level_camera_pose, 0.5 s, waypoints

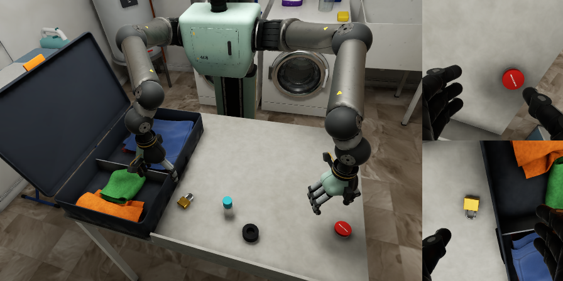R -246 677 549, -1 100 1, -91 -1 42, 103, tips 0 -61 145, 23 59 147, 0 59 147, -23 60 147. L 286 722 430, 0 100 1, 100 0 5, 73, tips 0 46 145, 23 -45 147, 0 -45 147, -23 -45 147. Base. Camera 853, -7 70 71, 99 10 0
R438669387499600501409499542103t500500500i500500500m500500500r500500500 L571680357500600501600500505073t500500500i500500500m500500500r500500500 B500500500

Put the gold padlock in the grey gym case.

R459679380499600500410499543103 L585687350500600501595500468074m500499500
